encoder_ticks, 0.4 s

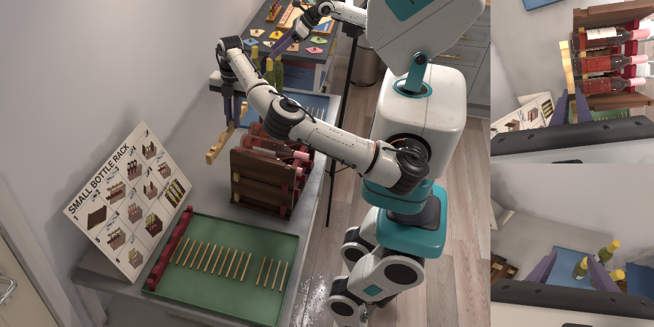R joints 90 76 -72 99 -93 65 11, 583 -402 300, 66 17 -73, 22 -98 -3, 72. L joints 107 7 -92 52 103 -100 136, 566 60 273, 0 0 -100, -100 0 0, 15. Torso joints 364. Base. Camera 132 1050 1060, 28 -69 -67, -93 -36 -1
3076,2917,1229,3171,985,2792,2173,72,3261,2125,996,2639,3224,913,3596,15,364,0,0,2048

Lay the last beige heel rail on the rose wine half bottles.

3007,2940,1222,3088,1037,2640,2020,72,3285,2043,1008,2675,3257,917,3700,0,364,0,0,2048
